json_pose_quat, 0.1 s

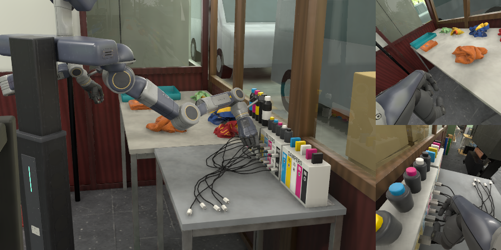R 558 -552 93, 34 -25 -91, -81 -57 -14, 8, tips 18 31 107, 18 63 108, 7 43 74, -10 40 66, -22 39 59. L 452 266 195, 11 -23 -97, -91 -42 0, 7, tips 18 -31 106, 18 -63 108, 7 -44 74, -10 -40 66, -21 -40 59. Base. Camera -1058 -1282 692, 80 54 -28, 56 -83 0
{"right": {"position": [0.558, -0.552, 0.093], "rotation": [0.032, 0.861, -0.462, 0.212], "gripper": 0.008, "thumb": [0.018, 0.031, 0.107], "index": [0.018, 0.063, 0.108], "middle": [0.007, 0.043, 0.074], "ring": [-0.010, 0.040, 0.066], "little": [-0.022, 0.039, 0.059]}, "left": {"position": [0.452, 0.266, 0.195], "rotation": [0.069, 0.835, -0.534, 0.110], "gripper": 0.007, "thumb": [0.018, -0.031, 0.106], "index": [0.018, -0.063, 0.108], "middle": [0.007, -0.044, 0.074], "ring": [-0.010, -0.040, 0.066], "little": [-0.021, -0.040, 0.059]}, "base": [0.000, 0.000, 0.000]}

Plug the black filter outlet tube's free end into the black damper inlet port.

{"right": {"position": [0.551, -0.544, 0.104], "rotation": [0.031, 0.862, -0.460, 0.212], "gripper": 0.007, "thumb": [0.017, 0.031, 0.106], "index": [0.017, 0.063, 0.108], "middle": [0.006, 0.043, 0.074], "little": [-0.021, 0.039, 0.060]}, "left": {"position": [0.451, 0.266, 0.195], "index": [0.018, -0.064, 0.108], "middle": [0.007, -0.044, 0.073]}}
